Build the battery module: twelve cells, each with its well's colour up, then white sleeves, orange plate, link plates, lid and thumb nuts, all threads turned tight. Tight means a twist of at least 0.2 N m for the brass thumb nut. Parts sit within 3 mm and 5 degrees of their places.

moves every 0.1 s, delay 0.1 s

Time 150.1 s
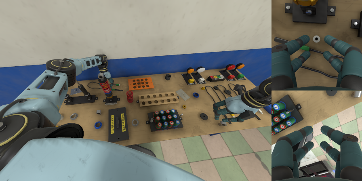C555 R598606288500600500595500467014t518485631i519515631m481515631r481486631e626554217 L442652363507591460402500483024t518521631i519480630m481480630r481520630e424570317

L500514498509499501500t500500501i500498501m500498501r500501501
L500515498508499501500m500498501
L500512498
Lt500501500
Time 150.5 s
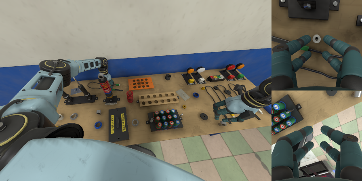C555 R598606288500600500595500467014t518485631i519515631m481515631r481486631e627555217 L442657363506595469402500482024t518520631i519480631m481480631r481520631e419570315

hold
hold
hold
Lt500495500i500505500m500505500r500495500
hold
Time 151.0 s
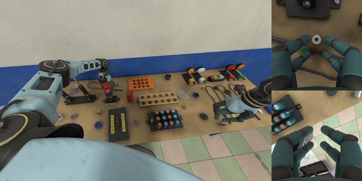C555 R598606288500600500595500467014t518485631i519515631m481515631r481486631e627555217 L442658363506595470402500482024t518520631i519480631m481480631r481520631e418570315

L500499499t500495500i500505500m500505500r500495500
Lt500495500i500505500m500505500r500495500
Lt500495500i500505500m500505500r500495500
Lt500495500i500505500m500505500r500495500
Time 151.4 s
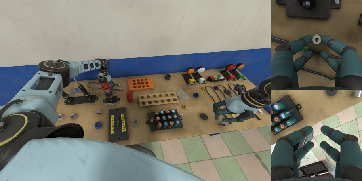C555 R598606288500600500595500467014t518485631i519515631m481515631r481486631e627555217 L442658363506595470402500482012t518514631i519485632m481486631r481514631e418570315

Lt500500499i500500499m500505500r500495500
Lt500501499i500500499m500505500r500495500
Lm500505500r500495500
Lm500505500r500495500
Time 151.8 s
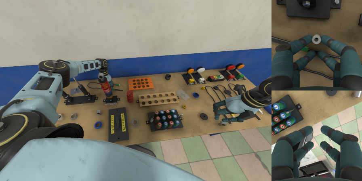C555 R598606288500600500595500467014t518485631i519515631m481515631r481486631e627555217 L442658363506595470402500482013t518515631i519485631m481492631r481508631e418570315

Lt500498500i500504499m500503499r500497499
Lt500494498i500509497m500507496r500493496
Lt500491496i500515494m500512493r500488493
Lt500491496m500513493r500487493
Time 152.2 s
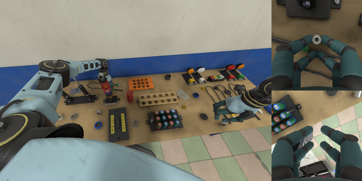C555 R598606288500600500595500467014t518485631i519515631m481515631r481486631e627555217 L442658363506595470402500482010t518513630i519486631m481494630r481506630e418570315

L500499499t500491497i500515494
L500497499
L500493499
L500480499
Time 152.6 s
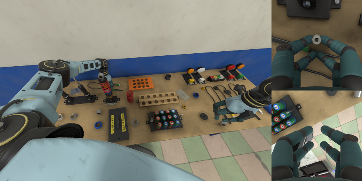C555 R598606288500600500595500467014t518485631i519515631m481515631r481486631e627555217 L442658363506595470402500482009t518513630i519487631m481494630r481505630e418570315

L500465499
L500450499e484473497
L499441498e483469496
L499436498
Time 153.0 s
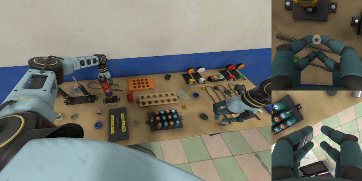C555 R598606288500600500595500467014t518485631i519515631m481515631r481486631e627554217 L442645363506595470402500482009t518513631i519487631m481494630r481505630e413563314

L499434498
L500433499
L500433499
L500434499
